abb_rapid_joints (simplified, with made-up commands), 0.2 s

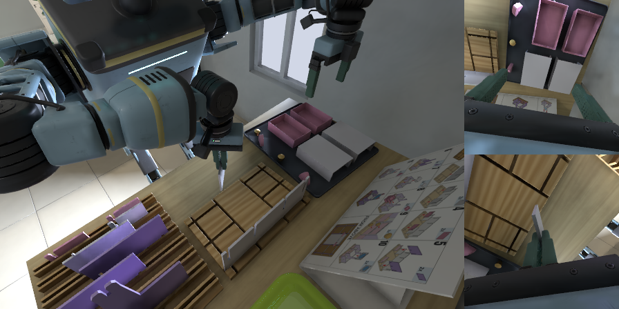R joints 134 17 -100 108 -81 80 136, 428 -16 872, 0 0 -100, -72 -69 0, 4. L joints 143 54 -93 104 -75 100 -136, 495 293 999, 0 0 -100, 10 99 0, 110. Torso joints 336. Base. Camera 746 -237 1322, -53 43 -73, 66 75 -4
T_ROB_R: MoveAbsJ [133.8,16.8,-100.5,108.3,-81.1,79.8,135.8], v10, fine, tool0;
T_ROB_R: g_MoveTo 3.8;
T_ROB_L: MoveAbsJ [142.5,54.5,-92.9,103.6,-74.8,100.4,-135.6], v10, fine, tool0;
T_ROB_L: g_MoveTo 110.0;
Set_torso [335.6];
Set_base [0.0,0.0,0.0];

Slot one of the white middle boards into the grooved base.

T_ROB_R: MoveAbsJ [132.3,10.0,-101.1,95.7,-80.9,79.7,146.7], v300, fine, tool0;
T_ROB_R: g_MoveTo 0.0;
